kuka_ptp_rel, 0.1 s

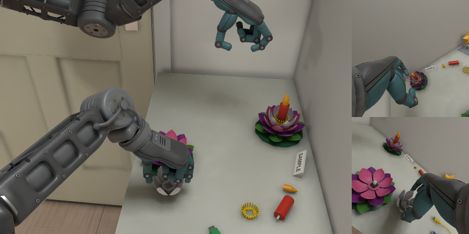R joints 71 36 -85 104 40 -72 68, 569 -71 58, 0 0 -100, 99 11 0, 44, tips 15 6 125, 16 85 125, 6 44 67, -10 41 60. L joints 64 13 -30 76 26 -93 27, 703 146 245, 0 -6 -100, -100 -1 0, 25, tips 16 -19 107, 16 -75 107, 6 -43 74, -10 -40 66. Torso joints 286. Base. Camera 639 -572 647, -9 76 -64, 99 11 0

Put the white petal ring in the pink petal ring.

R: PTP_REL {A1 0.93, A2 -0.15, A3 0.92, A4 0.24, A5 2.44, A6 1.16, A7 -3.68}
R: GRIP(28.8)
L: PTP_REL {A1 -0.02, A2 0.03, A3 0.01, A4 0.06, A5 0.01, A6 -0.04, A7 0.00}
L: GRIP(25.0)
